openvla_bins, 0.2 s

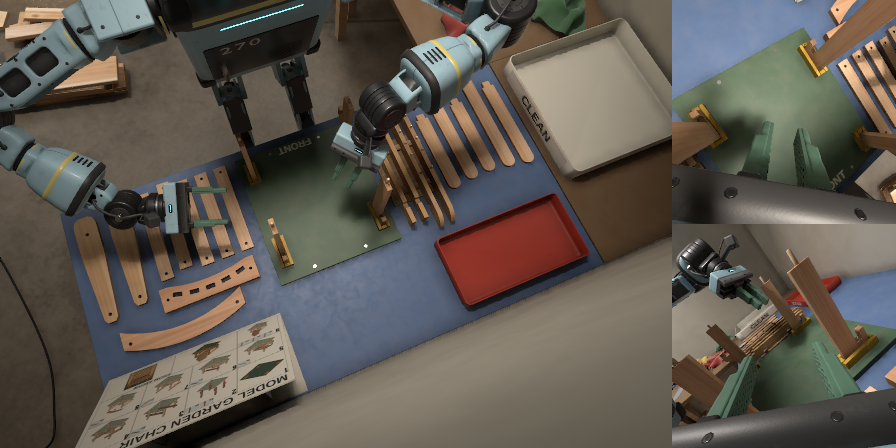R -257 -40 1001, 99 -4 14, 2 99 11, 60. L 17 -102 998, -35 59 73, -89 -45 -6, 23. Base. Camera 1112, 3 -28 -96

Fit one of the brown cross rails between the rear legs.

124 129 131 128 129 129 138 152 112 151 146 124 81 54 128 128 128
